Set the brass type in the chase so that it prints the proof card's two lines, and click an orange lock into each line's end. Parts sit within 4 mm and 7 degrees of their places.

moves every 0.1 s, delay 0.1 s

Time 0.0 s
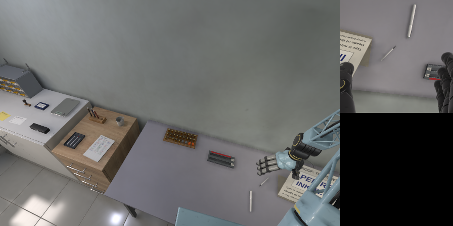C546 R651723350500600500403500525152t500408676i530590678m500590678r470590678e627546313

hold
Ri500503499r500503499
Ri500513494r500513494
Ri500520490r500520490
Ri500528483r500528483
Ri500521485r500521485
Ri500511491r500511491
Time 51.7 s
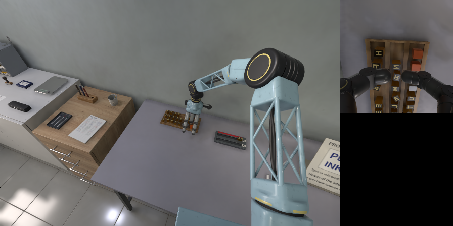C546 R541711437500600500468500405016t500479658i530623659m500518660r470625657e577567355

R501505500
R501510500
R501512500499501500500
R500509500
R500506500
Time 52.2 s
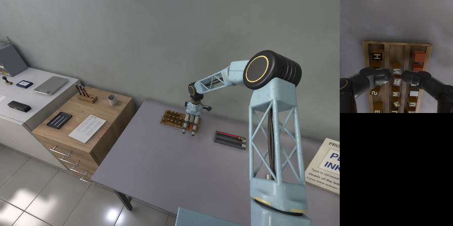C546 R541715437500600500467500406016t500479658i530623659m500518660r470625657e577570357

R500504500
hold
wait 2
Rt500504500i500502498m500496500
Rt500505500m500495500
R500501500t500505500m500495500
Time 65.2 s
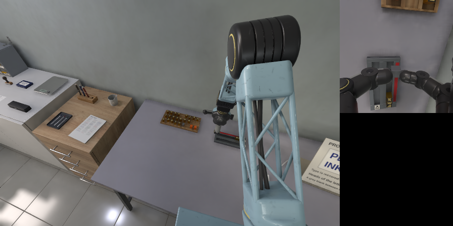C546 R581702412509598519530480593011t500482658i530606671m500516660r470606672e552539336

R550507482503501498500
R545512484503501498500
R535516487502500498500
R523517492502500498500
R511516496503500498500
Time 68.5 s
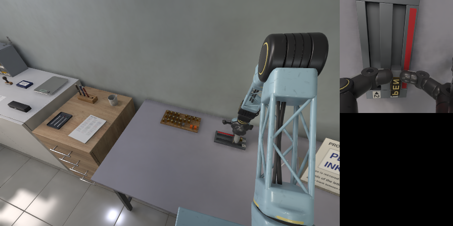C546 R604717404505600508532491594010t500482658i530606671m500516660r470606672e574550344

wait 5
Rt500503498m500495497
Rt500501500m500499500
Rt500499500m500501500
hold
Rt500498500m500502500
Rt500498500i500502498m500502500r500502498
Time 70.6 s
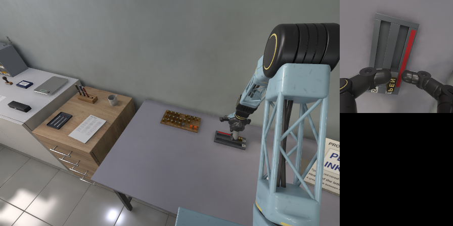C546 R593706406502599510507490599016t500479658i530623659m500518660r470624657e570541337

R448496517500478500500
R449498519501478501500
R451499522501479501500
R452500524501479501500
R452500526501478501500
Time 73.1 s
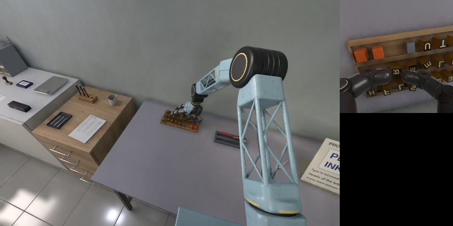C546 R535716438488599507413486548016t500479658i530624657m500518660r470624657e563564355

hold
hold
hold
Rt500504500m500496500
Rt500505500m500495500
Rt500505500m500495500
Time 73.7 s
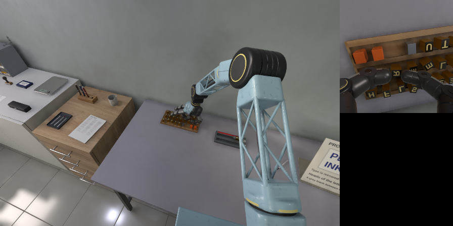C546 R535717438488599507413486548012t500481658i530624657m500517660r470624657e563565355

Rt500500499m500499499
Rt500501498i500498502m500496497r500498502
Rt500502498i500493506m500494497r500496504
Rt500503498m500494497r500494505
Rt500504498i500492506m500493497r500492506
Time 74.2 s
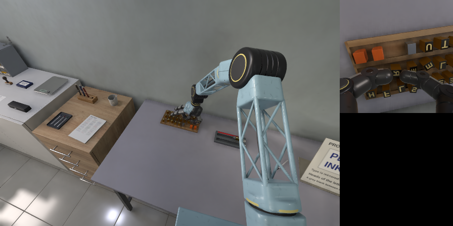C546 R535716438488599507413486548011t500482658i530621660m500515660r470622659e563565355

R500497500i500492506m500492496r500492506
R500491500t500505498i500492506r500492506
R503482498500503500500i500492505r500492505
R508473495501508501500i500492505r500492505
R519470490502514501500t500505497i500492505r500492505
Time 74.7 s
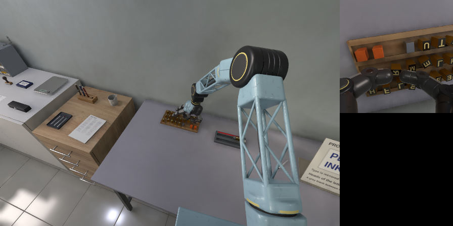C546 R536712438488599507415486550010t500482658i530608669m500515660r470609668e564559352

R532474483502519502500i500492505r500492505
R542481478502522502500i500493504r500492505
R548489476502523502500r500492504
R548494475502522501500
R548498474502522501500
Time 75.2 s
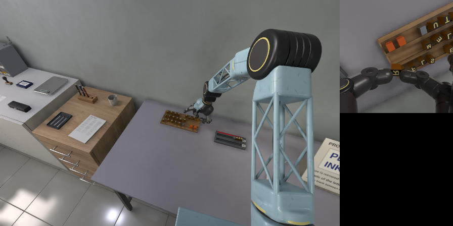C546 R554702429489598516438481576010t500482658i530599675m500515660r470598675e571545341

R548499474502523500500i500498501r500498501
R548500475503523500500
R547501475503523500500
R548501475503523500500
R547503475502523500500
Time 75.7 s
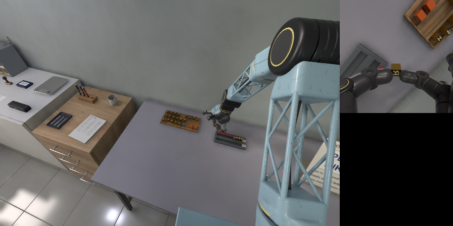C546 R579702416496597524473476593010t500482658i530597676m500515660r470595676e576538333

R545507476502523499500
R538511479502522499500
R530515484503522498500
R520517489503523498500
R509516495503523498500
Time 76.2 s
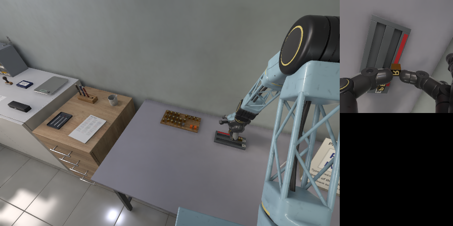C546 R598707406507596528511472595010t500482658i530597676m500515660r470595676e576539334

R502510498502518498500
hold
hold
hold
hold
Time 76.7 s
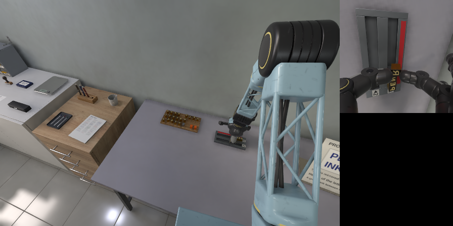C546 R600710405515595528530469590010t500482658i530597676m500515660r470595676e568541337

hold
R500500500
R500502500499501500500
R501504501497501501500
R501505501496500501500
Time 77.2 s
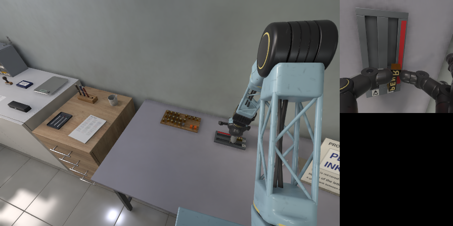C546 R600711405515595527530470590010t500482658i530597676m500515660r470595676e567542338

R502506500495500501500
R501506500495500501500
R501506500496500502500
R502504500497500501500
R502503498
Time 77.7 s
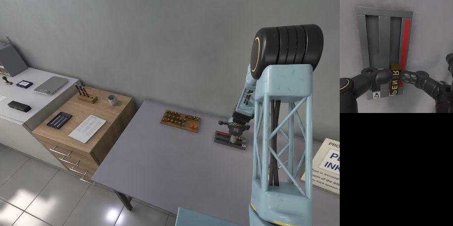C546 R601714405512597519531478592010t500482658i530597676m500515660r470595676e566545341

R499503497
R500503497
R501503499498500501500
R501503501495500502500e497507506
R502503502493500503500
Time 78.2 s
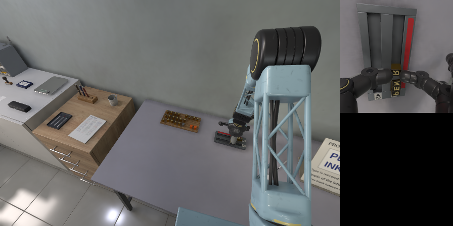C546 R601716404512598517531481593010t500482658i530597676m500515660r470595676e566547343

R503503502492500503500
R503502502492500504500
R503502502494500504500
R502502501497500503500
hold
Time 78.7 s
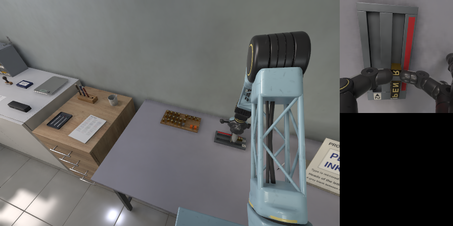C546 R602717405506600505532494595010t500482658i530597676m500516660r470595676e567551346

hold
R500500500
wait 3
Ri500499500
Rt500502499m500496499
Rt500499500i500501500m500499500
Ri500501500m500501500
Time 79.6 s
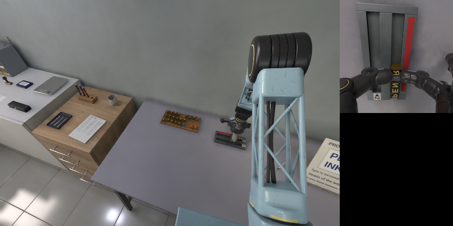C546 R602717405505600504532494595010t500482658i530596676m500516661r470595676e567551346

Rt500499500
Rt500498500m500502500
Rt500498500i500502499m500503500r500502499
Ri500514492r500515492
Ri500520487r500517491
R500495500500499500500i500518487r500519488
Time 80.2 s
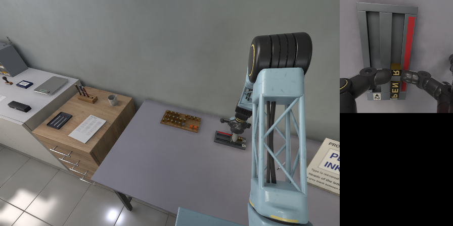C546 R602717405505600504532494595016t500480658i530609669m500519661r470607670e567551346

R500487500500498501500i500512491r500515489
R494480503500489501500i500509493r500512490
R485477509500476500500i500506495
R474480516499467500500r500504496
R466484521499464500500i500502498
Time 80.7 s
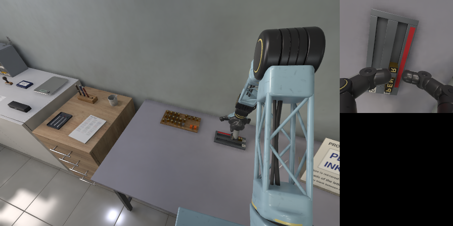C546 R596708408503600506503494600016t500479658i530623658m500519661r470623658e568545341

R462490523499463500500
R460494525499463500500r500501500
R459497524499464500500
R459499525499464500500
R459500525499464500500
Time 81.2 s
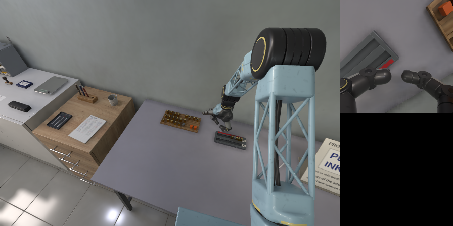C546 R576705420500600504442496581016t500479658i530624657m500519661r470625657e567547343

R459500525499464500500
R459500525500464500500e496514512
R458500525500464500500e495515512
R458500525500464500500e495517513
R459501525499464500500e496519514
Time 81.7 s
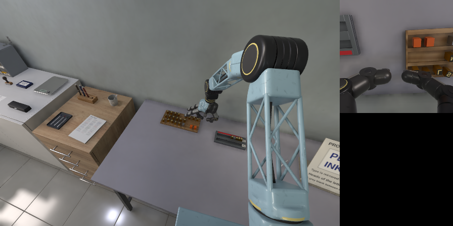C546 R555705433498600502404498529016t500479658i530624657m500519661r470625657e565555349

R459500525500464500500e495520514
R458500525500464500500
R458501524500464500500
R458501525500464499500
R460503524501464499500
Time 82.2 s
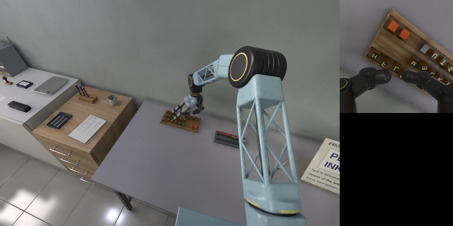C546 R534705446498600500406498466016t500479658i530624657m500519661r470625657e562567357

R463505523501464499500
R469508519501464500500
R475510515500464500500
R483510510501464499500
R490509506501464499500
